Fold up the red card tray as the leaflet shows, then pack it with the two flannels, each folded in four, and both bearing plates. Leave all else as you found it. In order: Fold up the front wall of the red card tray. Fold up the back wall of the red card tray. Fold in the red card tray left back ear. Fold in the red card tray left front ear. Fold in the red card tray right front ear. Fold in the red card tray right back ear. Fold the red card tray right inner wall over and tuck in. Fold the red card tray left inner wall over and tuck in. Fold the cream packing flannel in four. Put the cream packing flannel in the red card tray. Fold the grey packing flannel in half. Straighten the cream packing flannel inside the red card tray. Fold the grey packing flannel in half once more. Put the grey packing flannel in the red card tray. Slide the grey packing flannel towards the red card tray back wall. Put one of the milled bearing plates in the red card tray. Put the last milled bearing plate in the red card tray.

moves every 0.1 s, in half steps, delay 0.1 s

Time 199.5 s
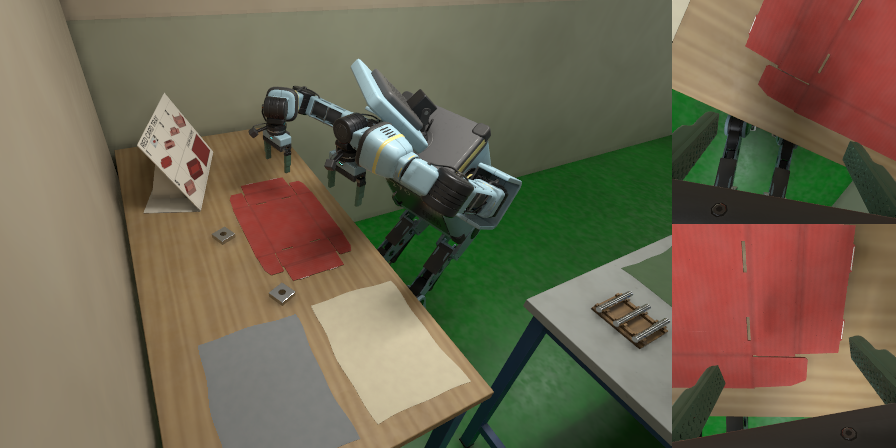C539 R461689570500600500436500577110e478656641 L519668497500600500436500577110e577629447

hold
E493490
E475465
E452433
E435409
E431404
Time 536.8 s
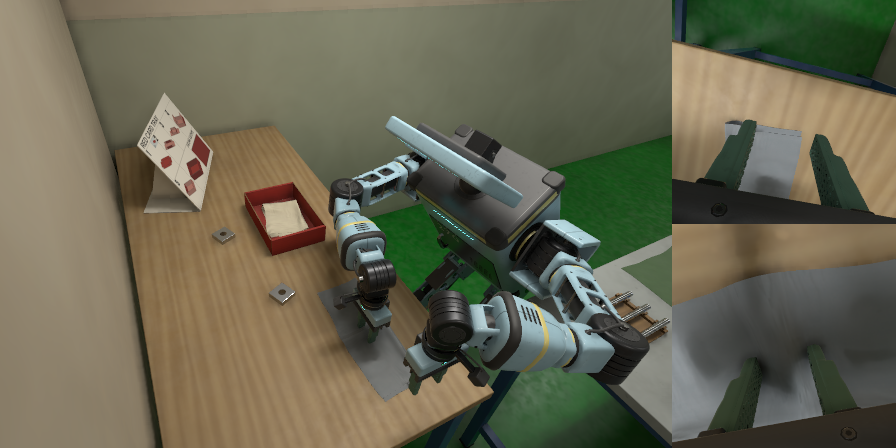C539 R534717409500600500456500590041e520664484 L558685356500600500410500456049e634646354

R500506500500500500490
hold
R500508500
R500508500500500500490
R500506500500500500490
hold
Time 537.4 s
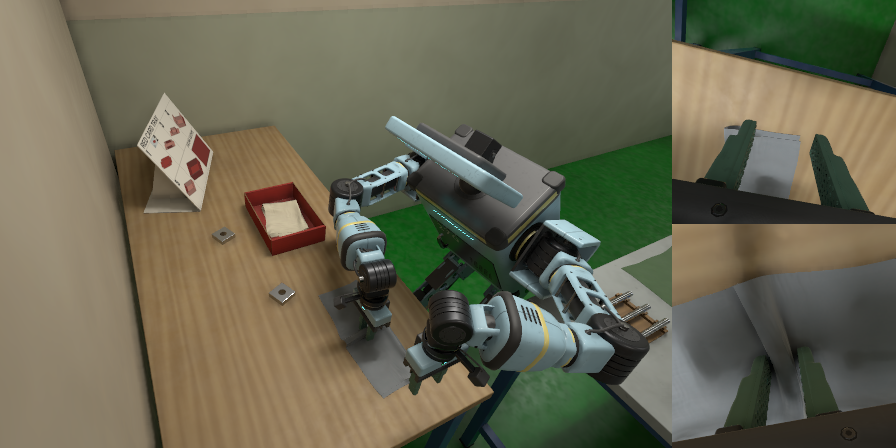C539 R534717409499600499456500590022e520664484 L558685357500600500410500456049e634646354

hold
R500508500501500498490
R500508500501500498490
R500506500500500500492
hold
hold
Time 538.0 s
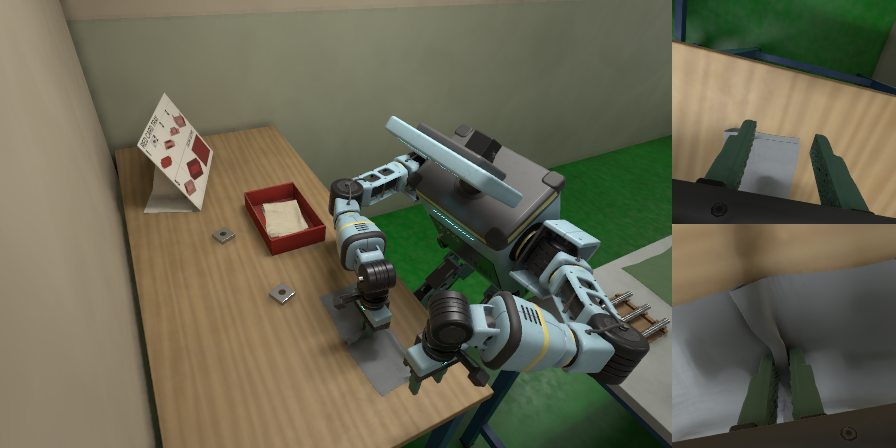C539 R534717409500600500456500590012e520664484 L558685356500600500410500456049e634646354

hold
R500508500501500498494
hold
hold
R500506500
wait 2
R500494500
R500486500
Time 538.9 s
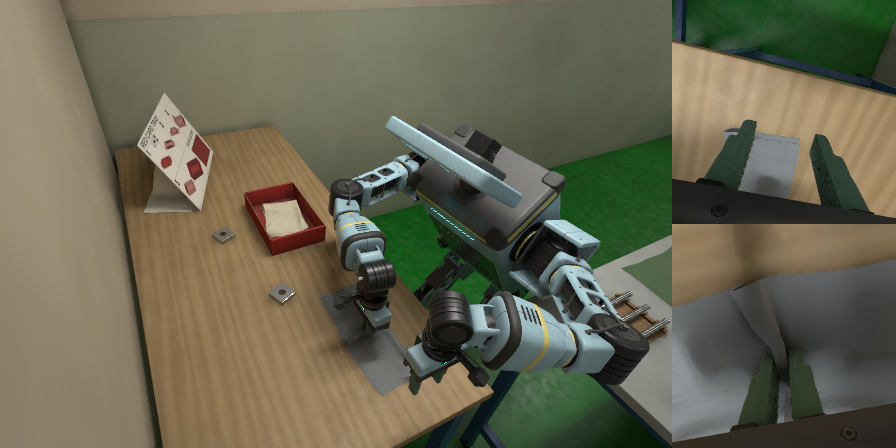C539 R534717409500600500456500590011e520664484 L558685356500600500410500456049e634646354

R500476500
R502470501
R500464500
R500460500
R499456502
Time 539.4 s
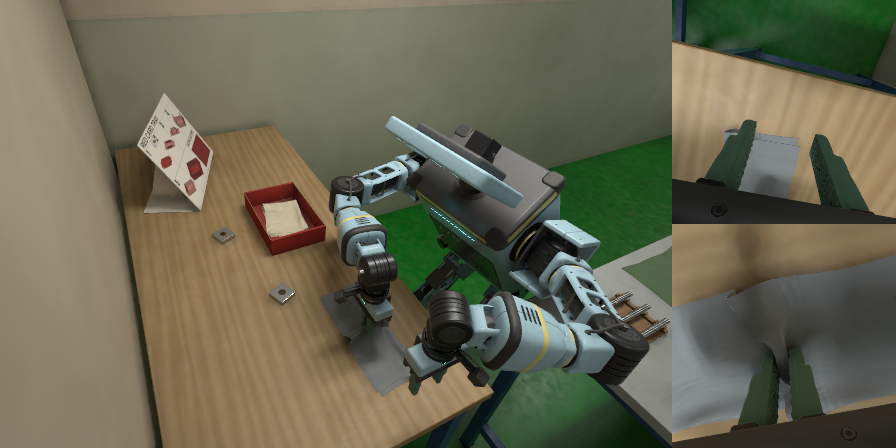C539 R534709409500600500456500590011e520659484 L558685356500600500410500456049e634646354

R500454500
R500450500
R500446500e509466494
R500442500502500501500e511464498
R498442499e513468494
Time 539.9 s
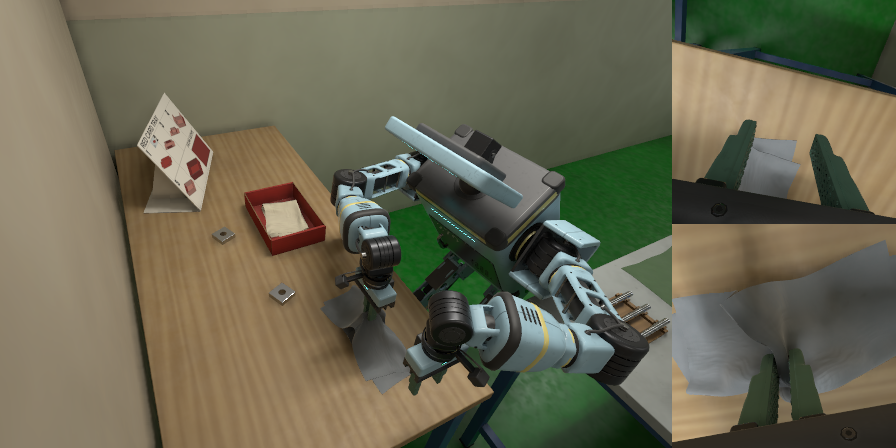C539 R534697409500600500456500590011e521653484 L558685356500600500410500456049e634646354

R500440500e513466499
R500442500
R499440502
R495436504
R491438513
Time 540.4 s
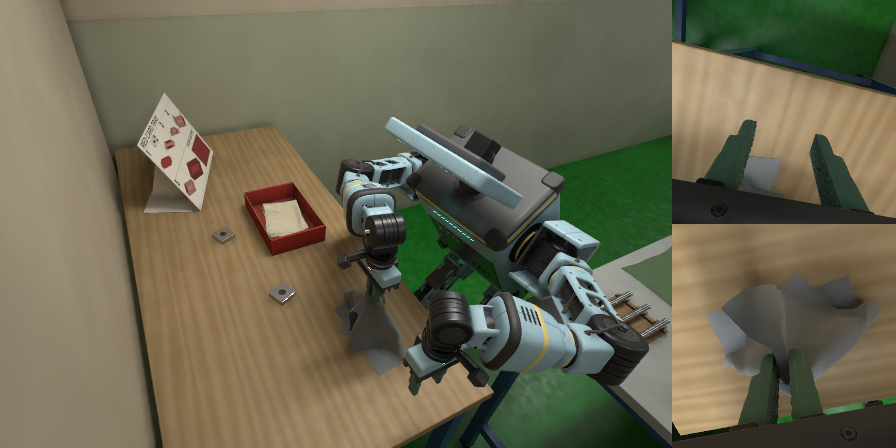C539 R534680410500600500456500590011e525644483 L558685356500600500410500456049e634646354

R487440520
R482452524e496464524
R480466527e492462531
R479474532e486474532
R478480533
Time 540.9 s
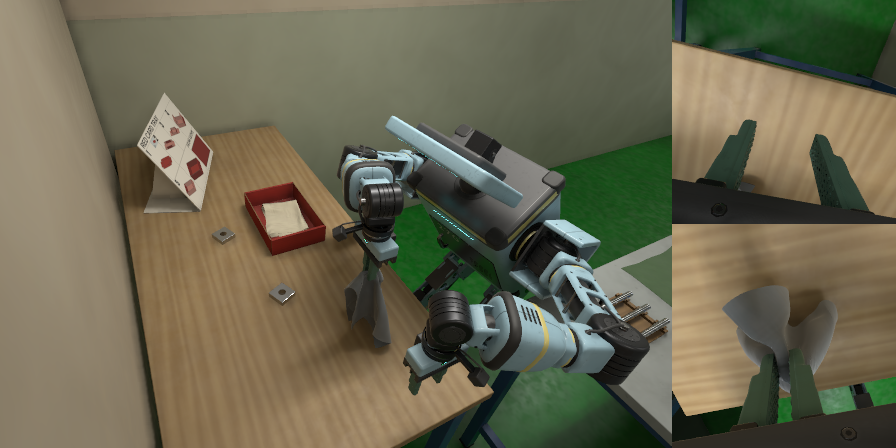C539 R530665416500600500456500590011e524634489 L558685356500600500410500456049e634646354

R475484534
R475488538
R475490538
R476492537
R475494534
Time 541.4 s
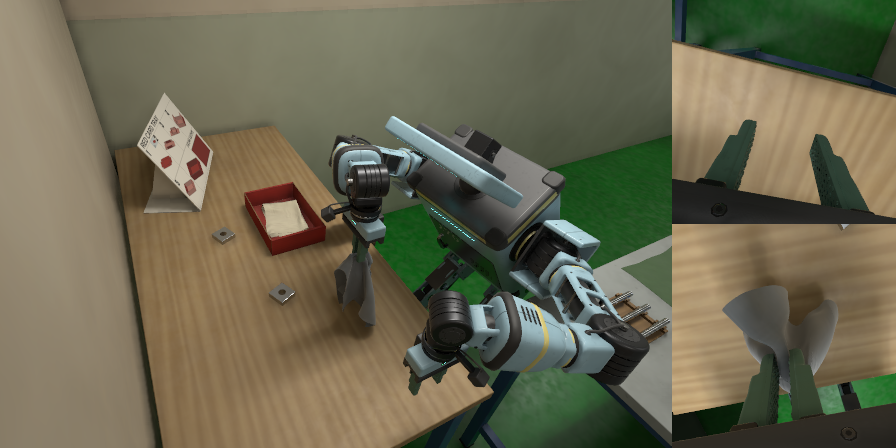C539 R523662426500600500456500590011e518634498 L558685356500600500410500456049e634646354

R478496533
R480498530
R484498525e489496524
R490500515
hold
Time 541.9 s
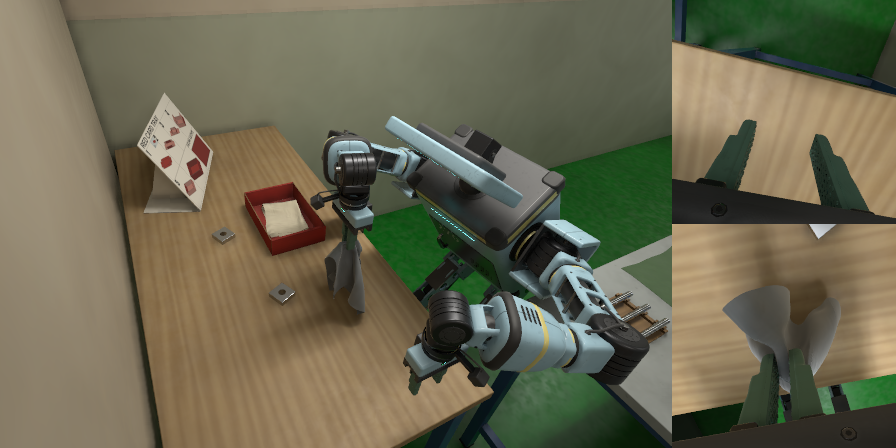C539 R518661434500600500456500590011e514634505 L558685356500600500410500456049e634646354

hold
hold
hold
hold
hold
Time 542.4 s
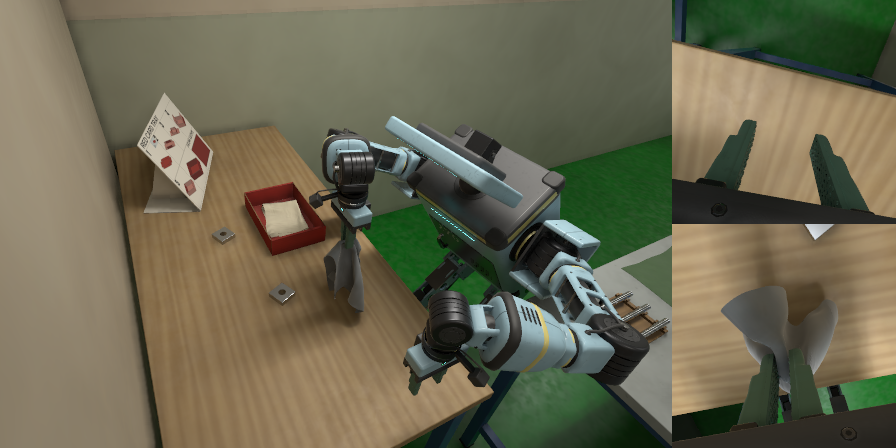C539 R518661434500600500456500590011e514634505 L558685356500600500410500456049e634646354

hold
hold
hold
hold
hold
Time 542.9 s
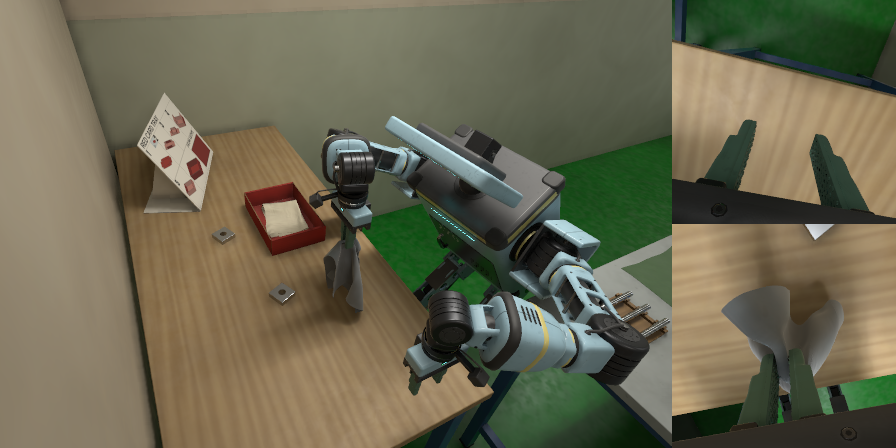C539 R518661434500600500456500590011e514634505 L558685356500600500410500456049e634646354

hold
hold
hold
hold
hold
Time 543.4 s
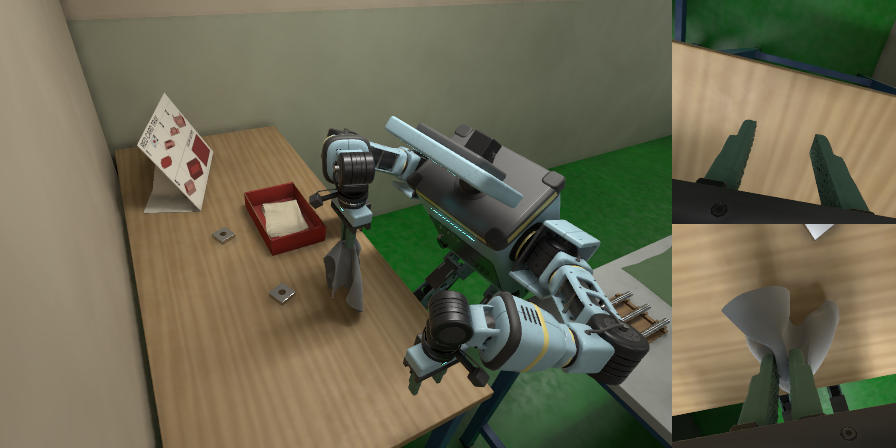C539 R518661434500600500456500590011e514634505 L558685356500600500410500456049e634646354

hold
hold
hold
hold
hold
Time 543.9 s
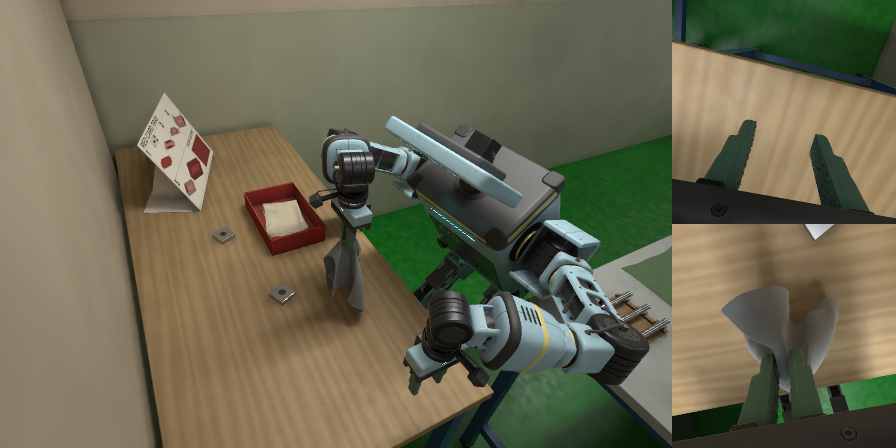C539 R518661434500600500456500590011e514634505 L558685356500600500410500456049e634646354

hold
hold
hold
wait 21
R493500510
R487500520e495488523
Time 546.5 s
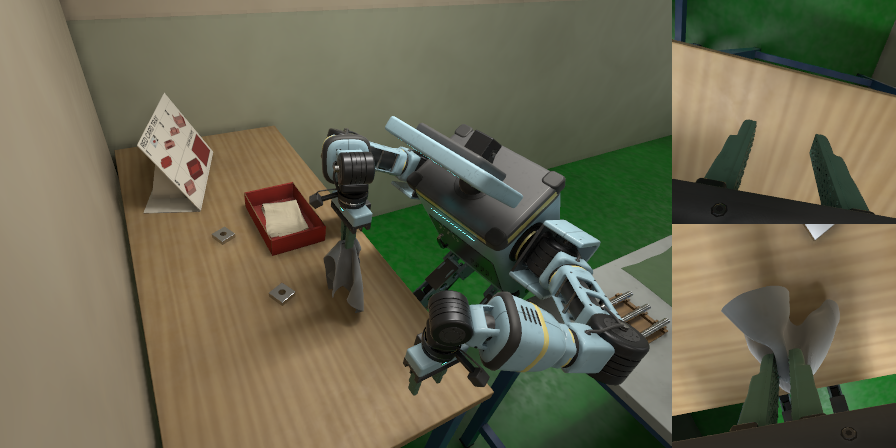C539 R518661435500600500456500590011e514634506 L558685356500600500410500456049e634646354

R481500526e494484532
R479500529e491492532
R478504533e487500534
R474502536
R472502539
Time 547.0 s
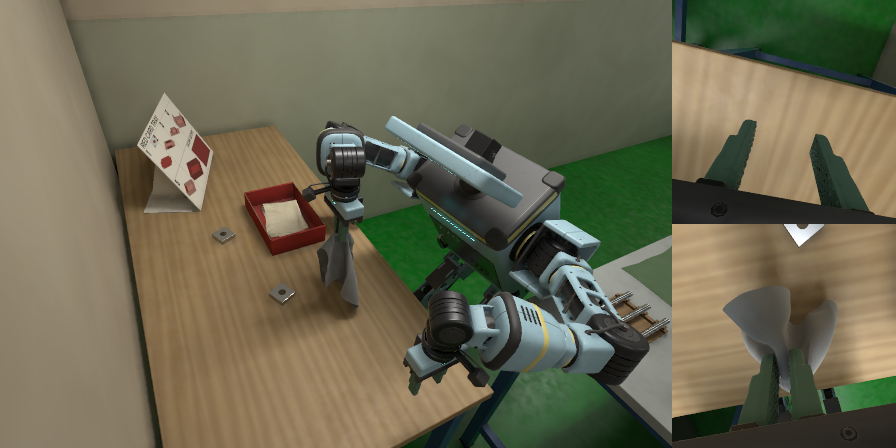C539 R512661443500600500456500590011e511632515 L558685356500600500410500456049e634646354

R471504543
R469504547
R468504548
R466504552
R465506553
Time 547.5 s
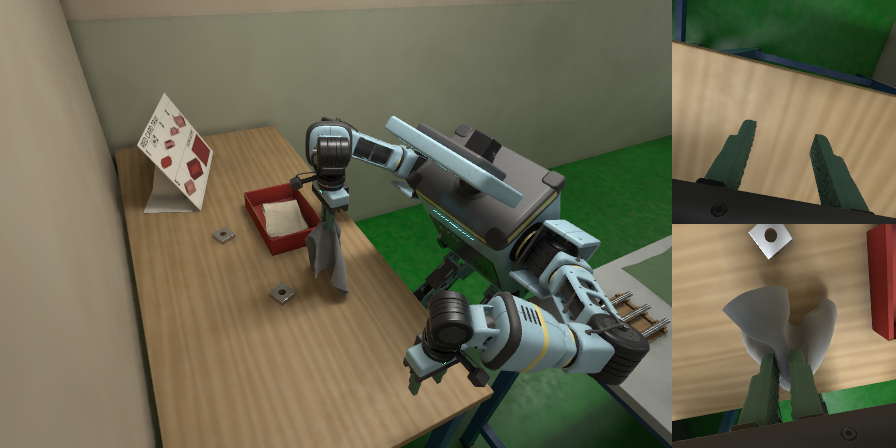C539 R504662455500600500456500590011e507635528 L558685356500600500410500456049e634646354

R463506557e493506555
R462506559
R462506559
R462510561
R462510561
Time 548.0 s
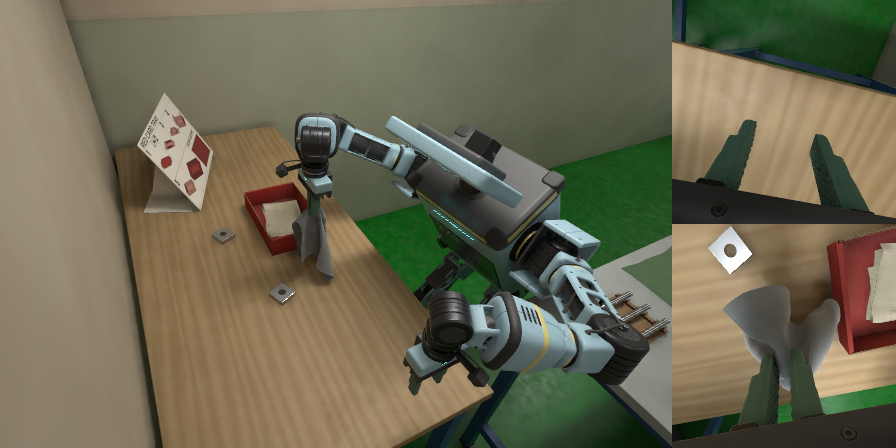C539 R495664470500600500456500590011e505638540 L558685356500600500410500456049e634646354

R462510561
R462510561
R465514561e505512551
R467516557
R468518556498500499500
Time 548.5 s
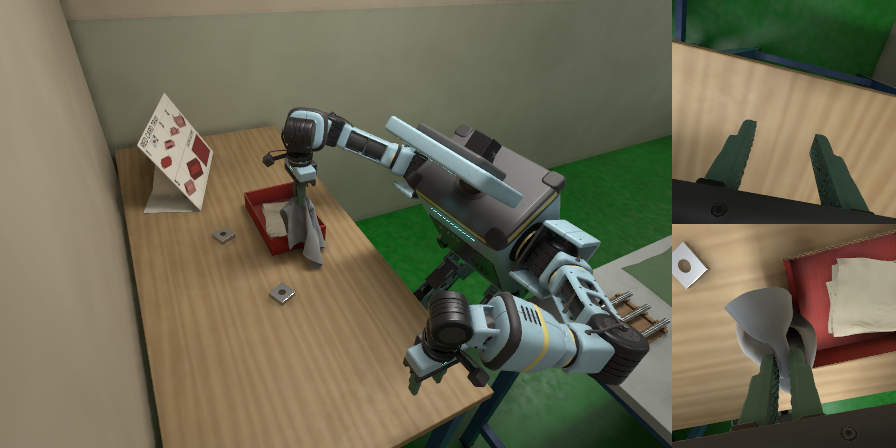C539 R484668488500600500456500590011e506643557 L558685356500600500410500456049e634646354

R471524555495500497500
R473528552492500497500
R475530548492500497500
R478530545492500495500
R480528542492500495500
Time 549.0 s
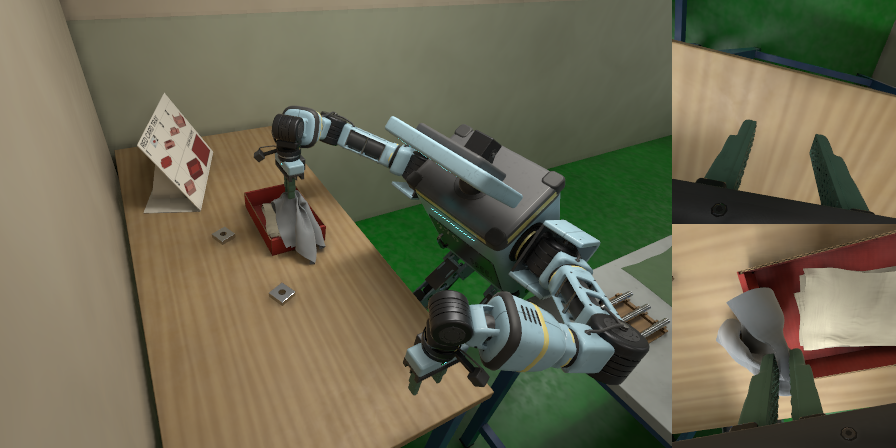C539 R477674502502600495456506589011e507649567 L558685356500600500410500456049e634646354

R480528537492502497500
R482528534492502497500
R485528531493500496500e514512530
R485524526495500497500
R487522523494500498500
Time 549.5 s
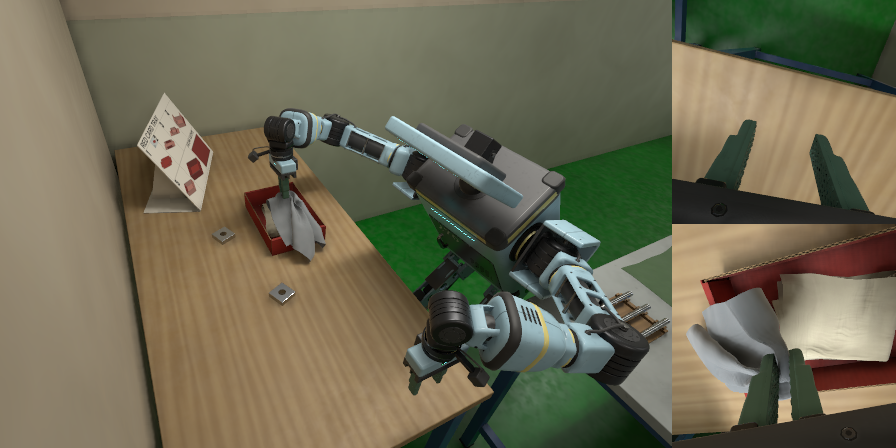C539 R472683513507599487457515589011e511655578 L558685356500600500410500456049e634646354

R490522519494500498500
R492518516495500497500
R496510509
hold
R500500500
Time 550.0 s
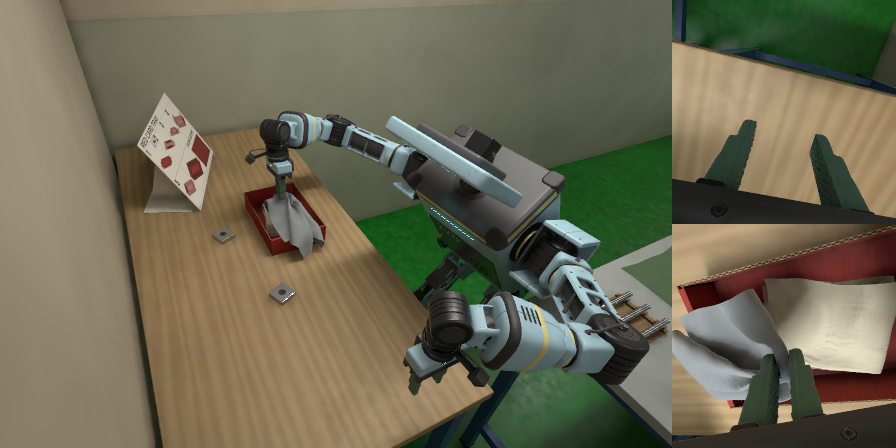C539 R470687517508598483457519588011e513657581 L558685356500600500410500456049e634646354

hold
hold
R502492497 L499496504500504500500
R504482491502500501500 L498492506501508503500
R505476489503500502500 L499490509499512504500
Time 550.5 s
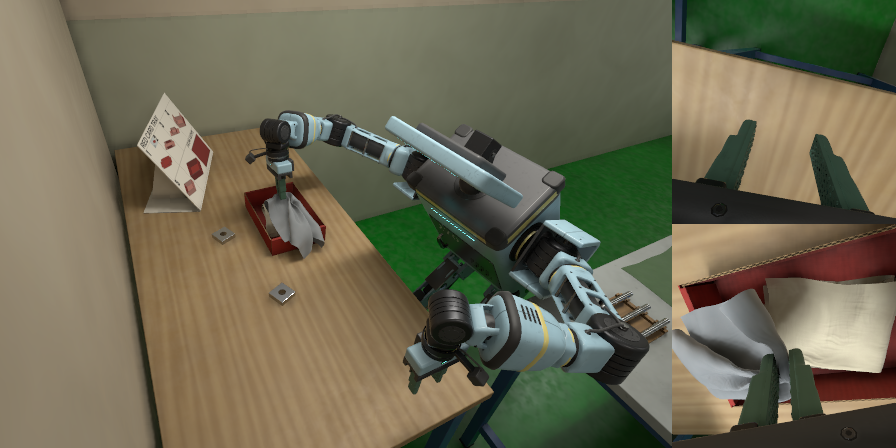C539 R470685516508598483457519588011e512657580 L558684357499600500409499458049e634646354

R506474487503500502500 L499490509499514504500
R507472486505500503500 L500488512499514504500
R509470482506498502500 L500486512501516506497
R510468481506498502500 L498486513500518507500
R513466477503500502500 L497484515500520507500
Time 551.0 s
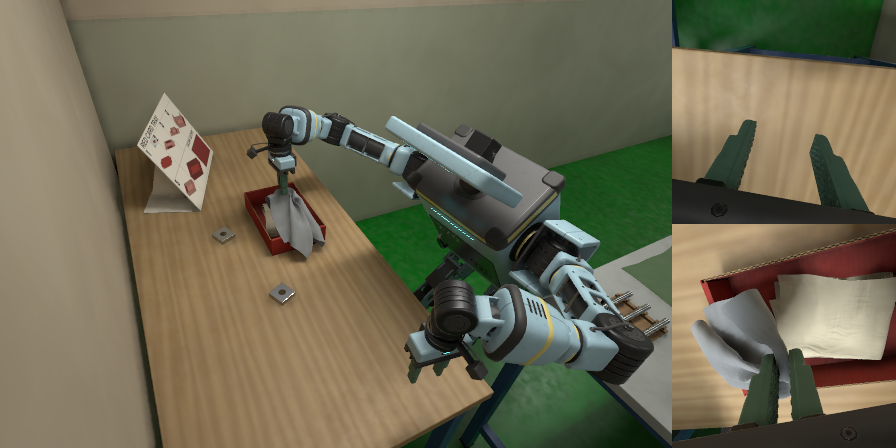C539 R473677512506599488456513589011e510653575 L557681360494600500404494472046e636645353

R514468475505500503500 L498482518498522506500
R516470472505500503500 L498482518497524508500
R518472469506500502500e494474472 L498482518497526508500
R520476465506500502500 L500482519497526508500
R522480459505500503500 L500482522497526508500
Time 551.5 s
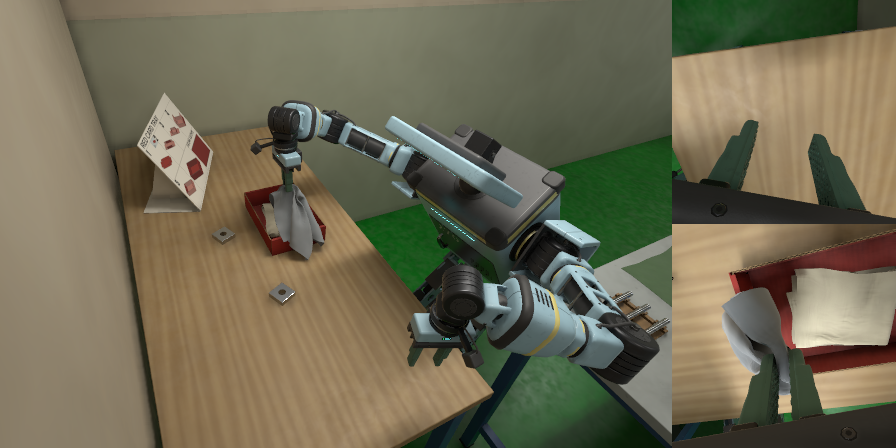C539 R477670503504600493456508589011e508647568 L557676365487599500401487495046e637645353

R524482456505500503500 L499482523496528509497
R527482451505500503500 L497484522493530510500
R531482446505500503500 L497486522493530510500
R533486443504500501500 L499484523492530509500e509492501
R534488441504500501500 L499484523492530509500e509492501
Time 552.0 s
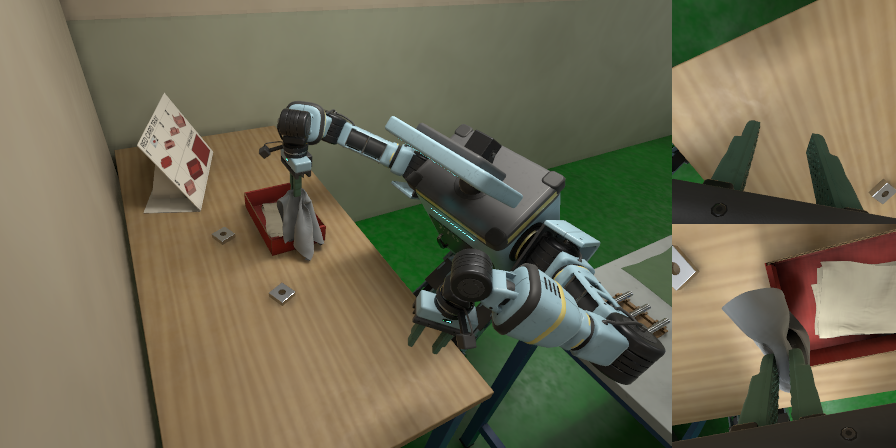C539 R484665491501600498456503590011e506643559 L557672371479598499404479521043e639644353

R534490441503500502500 L498486525491532511500e507496500
R535492439 L499486523489532510500
R537498440e500484452 L499486523486532510500
R537500440500500500500e503482452 L498486525486532510497
R535500439 L498486525486532510500
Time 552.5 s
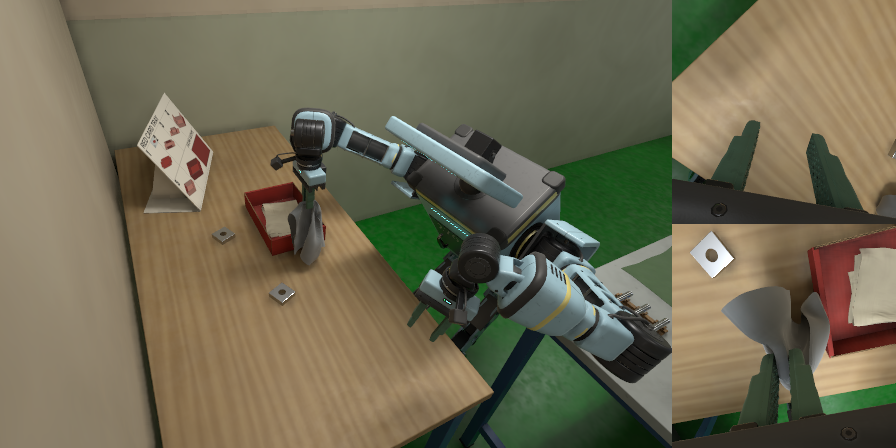C539 R493663474500600500456500590011e505639545 L556668378469595496418475551042e641643353

R536502438 L499486523485532512500
R535504439 L499488523485532512500
R537502440 L498492525485530512500
R537502440 L497492527485530512500
R536502442e512490448 L499494528485528512500
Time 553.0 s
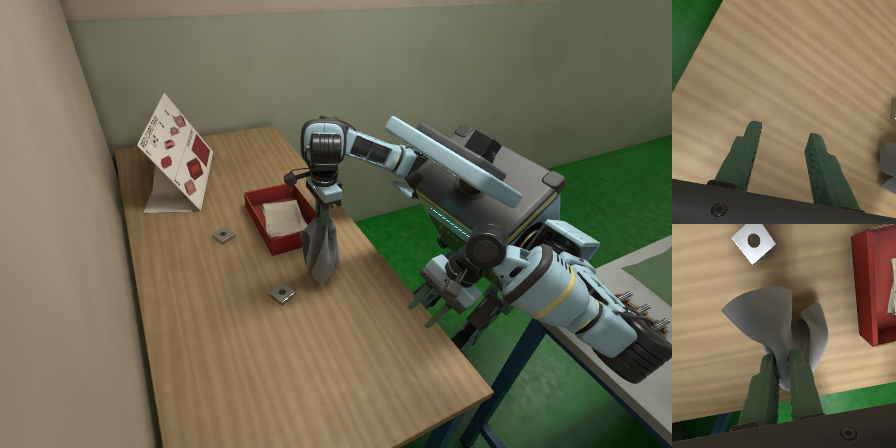C539 R503664457500600500455500590011e506636530 L556665385457590494440477576040e643643353

R535502444e516486451 L497496527487528513500
R533502445 L497498527487528513497
R531502446 L499498528487526513500
R530504448 L499498528488524511500e510498499
R530504450 L497498527488522511500
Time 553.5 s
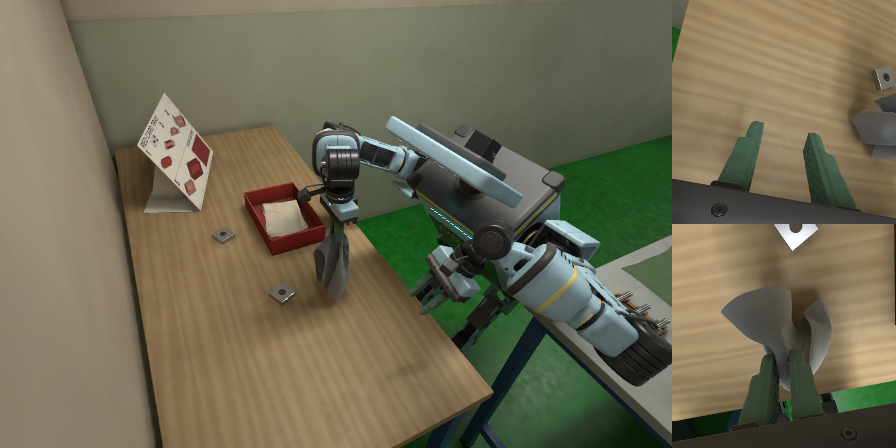C539 R513664440500600500456500590011e511634513 L555664393444583495467483593037e645644352

R528504454 L497498527488522514500
R527502455 L498500525490520512500
R526502457 L497500522488520511500
R524504460 L497500522489518510500
R521504464 L497500522491516511500
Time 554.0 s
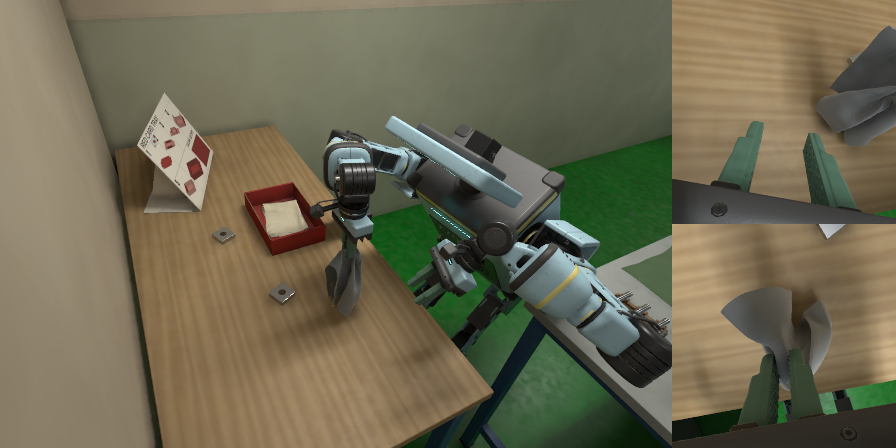C539 R519665429500600500455500590011e516633503 L555664399435576498485490598037e646645352

R519504467 L497500522491516511500
R517504470e520494473 L500500519492514509500
R515504474 L499502516493512507500
R514502476 L497502515495510508500
R512502479 L498500513496510507500
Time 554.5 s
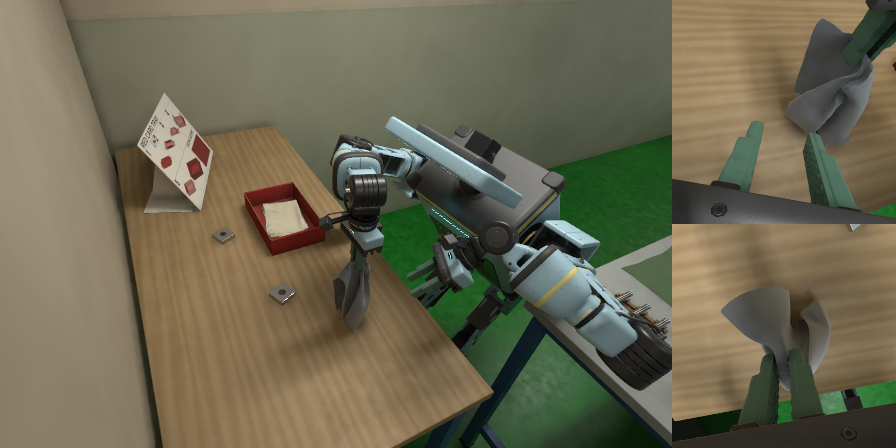C539 R524666421500600500456500590011e521633494 L554664404429570501499498600037e647646352

R508502484 L500500512495508504500
R505500492
R502500497
hold
hold
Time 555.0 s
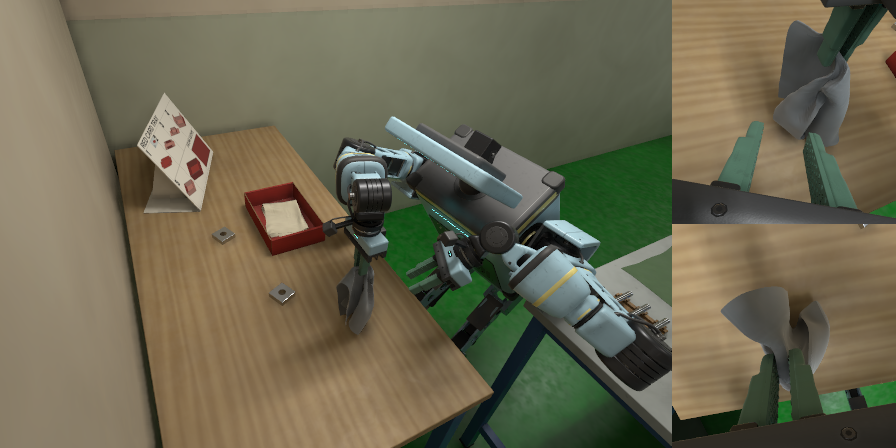C539 R526666418500600500455500590011e524633491 L554664406427568502503500600037e646647352

hold
hold
hold
hold
hold
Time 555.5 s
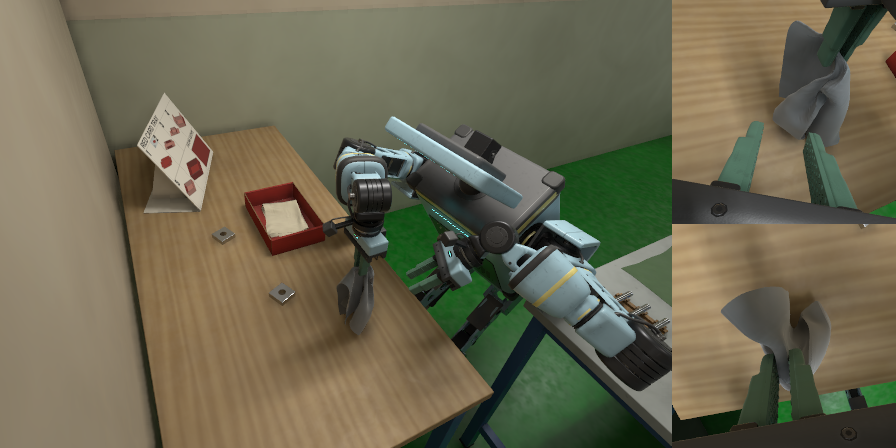C539 R526666418500600500455500590011e524633491 L554664406427568502503500600037e646647352

hold
hold
hold
hold
hold
hold
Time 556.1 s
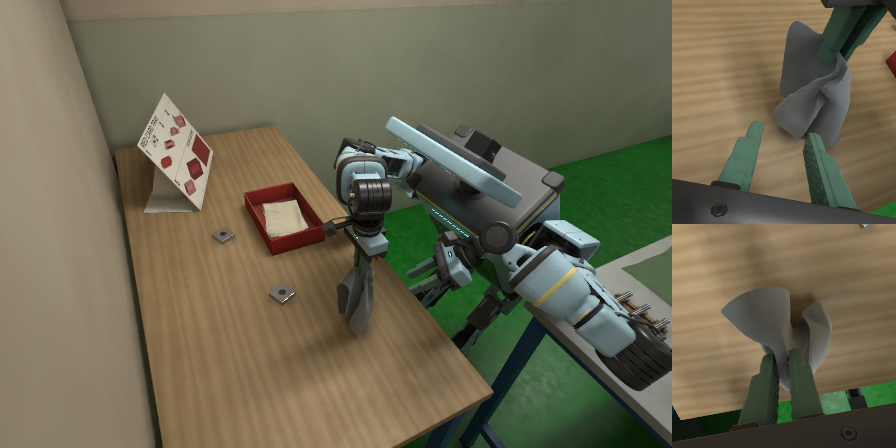C539 R526666418500600500455500590011e524633491 L554664406427568502503500600037e646647352

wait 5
L498500503499504504500
L494500506502506508497
L490502508502508511500
L489504510501510513500
L485506512500512514500
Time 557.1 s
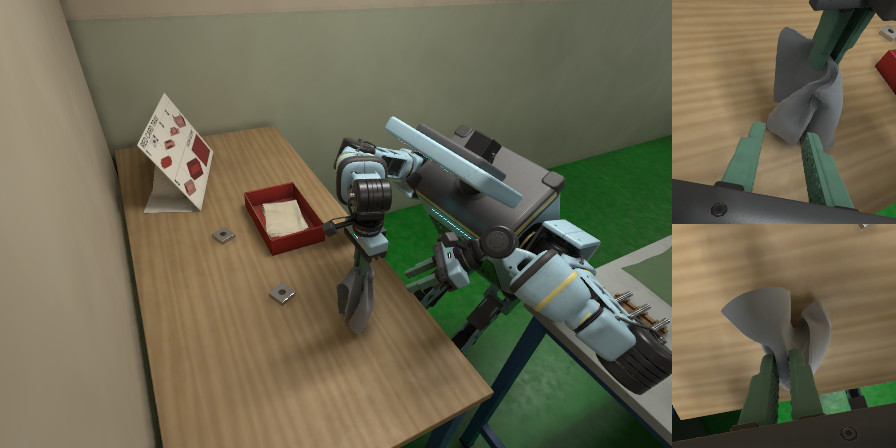C539 R526666418500600500455500590011e524633491 L552664408422562507509500600034e648650351

L480506516501514517500e508516496
L476510518502514518500
L475512520504514519497
L472514520503516517497
L472514517503514517500
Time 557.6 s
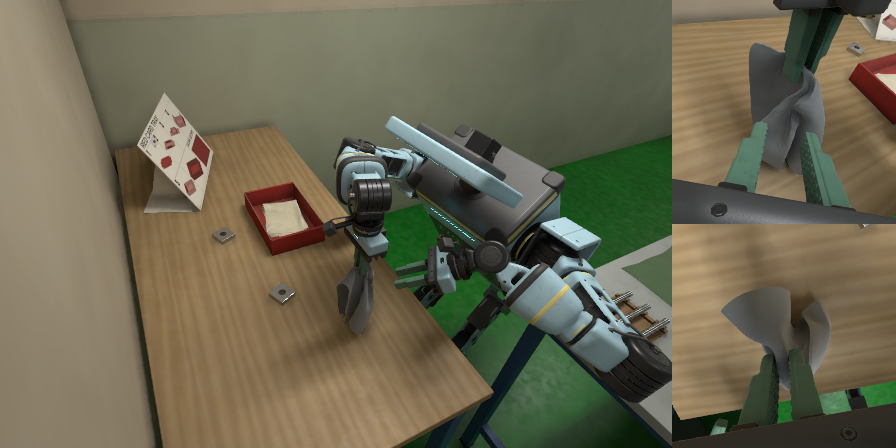C539 R526666418500600500455500590011e523633491 L547667412415550518521500598031e648654350

L470516516505512515500
L468518515504512512500
L470516514502510511500
L475514510503506509500
L487508506501504506500
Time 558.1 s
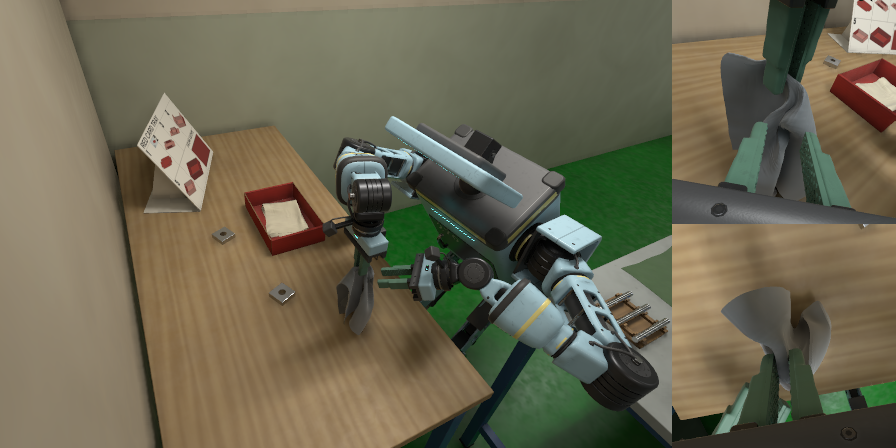C539 R525666418500600500455500590011e523633491 L538671417412539529531500595031e644662349

hold
L500500500500500500500
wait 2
L496500499
L492502502
L485504505
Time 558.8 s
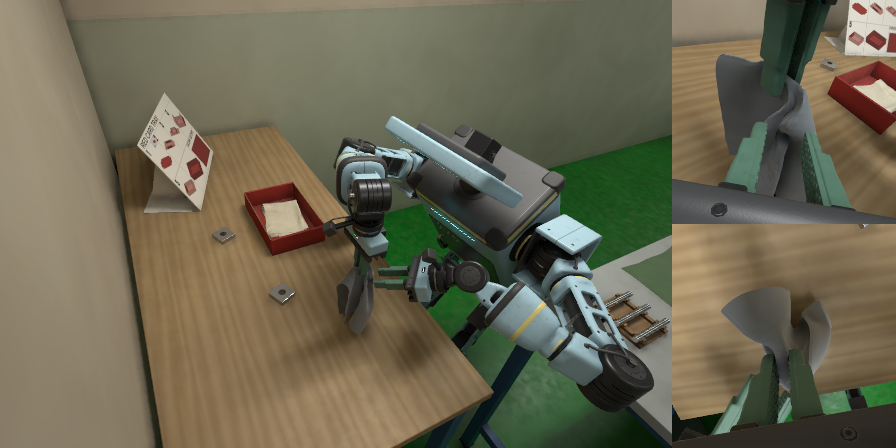C539 R526666418500600500455500590011e523633491 L537672417412537530533500595031e642664350

L482506505
L482506505
L482504505501498498500
L485504505
L491502503
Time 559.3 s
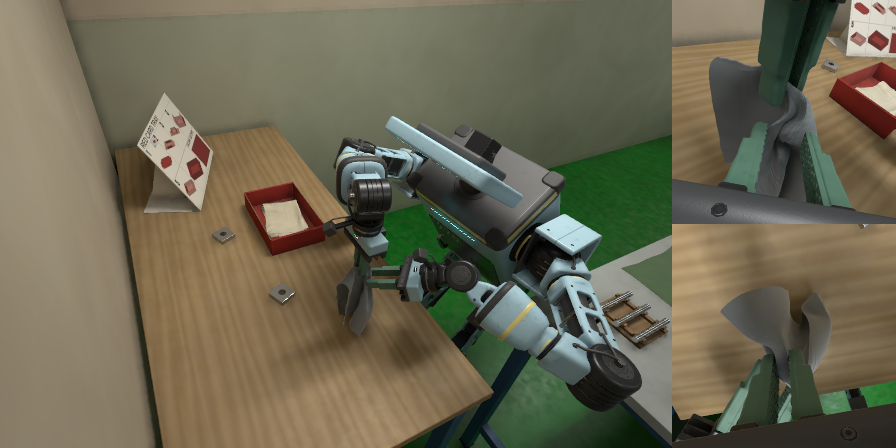C539 R526666418500600500455500590011e524633491 L532673419412538530532500595031e636664350

L494502501500500500497
hold
hold
L500500500500500500490
L500500500500500500490
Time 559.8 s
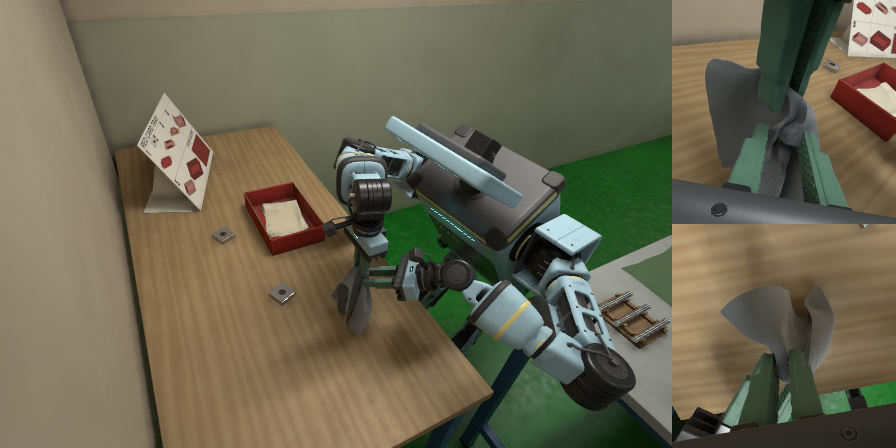C539 R526666418500600500455500590011e523633491 L531673419412538530532500595021e636665351

L500500500500500500491
L500500500500500500491
L500500500500500500495
hold
hold
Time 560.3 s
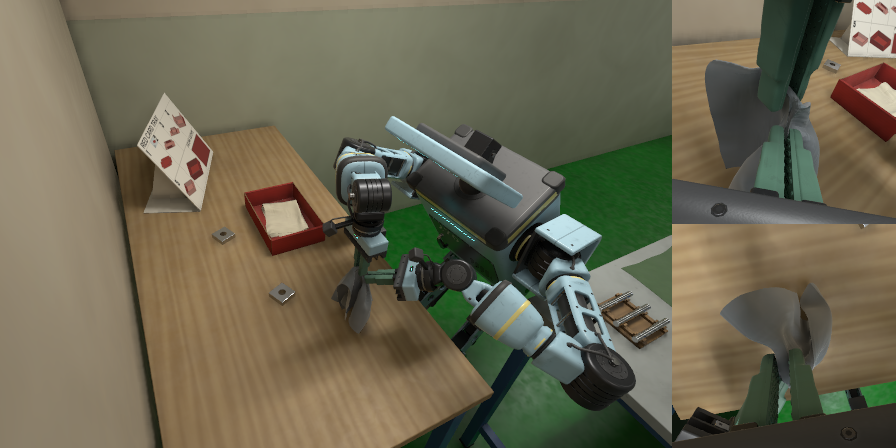C539 R526666418500600500455500590011e523633491 L531673419412538530532500595003e636665351

hold
hold
hold
hold
hold
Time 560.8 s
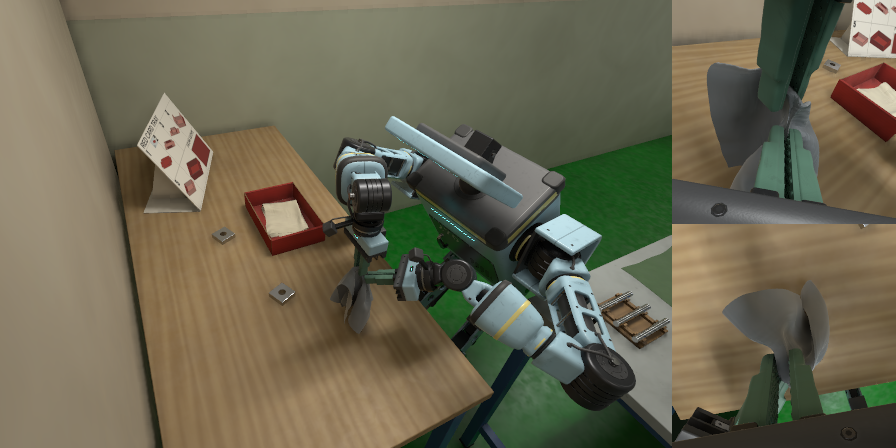C539 R526666418500600500455500590011e523633491 L531673419412538530532500595003e636665351

hold
hold
hold
hold
hold
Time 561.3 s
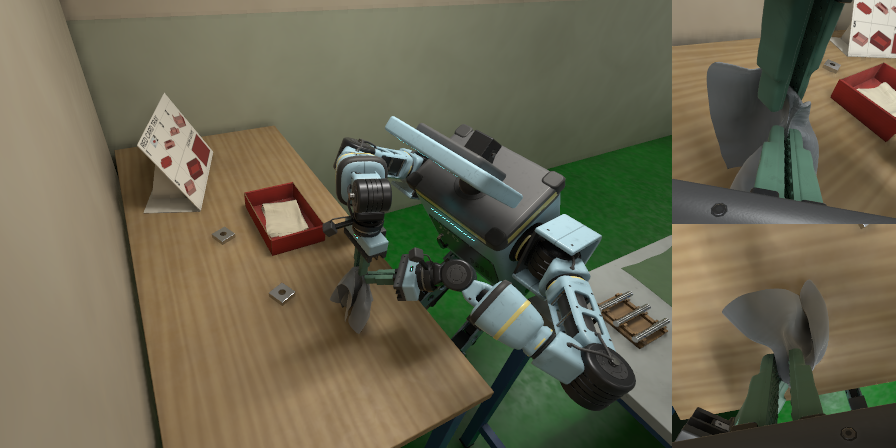C539 R526666418500600500455500590011e523633491 L531673419412538530532500595003e636665351

hold
hold
hold
hold
hold
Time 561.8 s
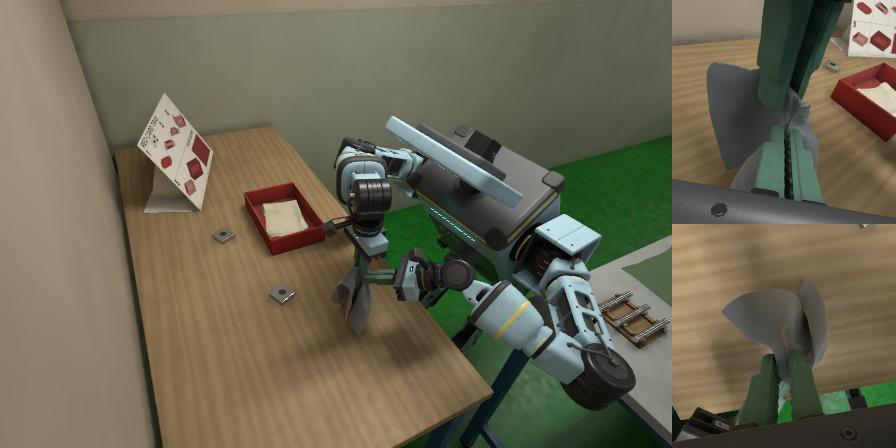C539 R526666418500600500455500590011e523633491 L531673419412538530532500595003e636665351

hold
hold
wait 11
L503498502500498500500
L505496503499494497500
L507494504499490494500
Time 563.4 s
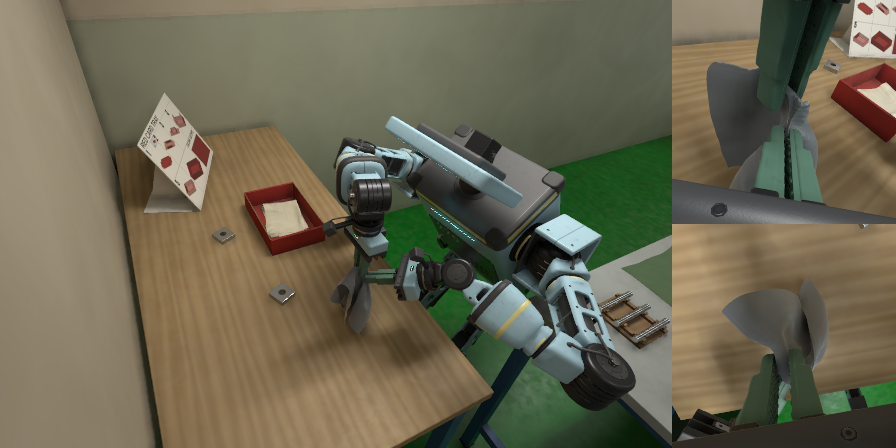C539 R526666418500600500455500590011e523633491 L531673419412538528530499595003e636665351

L508492505497486493500
L508490505496484495500e480480506
L508490505498484496500e477478509
L508490505499482494500e476478508
L508488505499482494500e471478512
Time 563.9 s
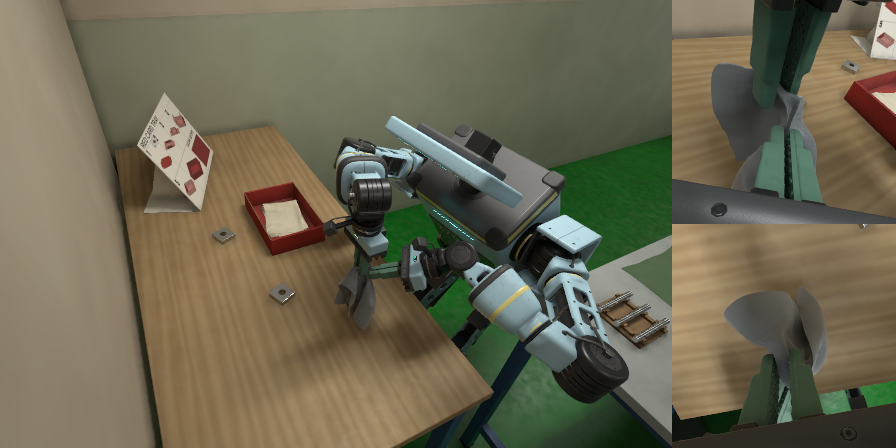C539 R526666418500600500455500590011e524633491 L534671420411544514515500599003e629659352

L507488507499484494500e475474510
L506490506499486494500e477476509
L505490503501488496500
L503492502499492497500
L502496501500496500500
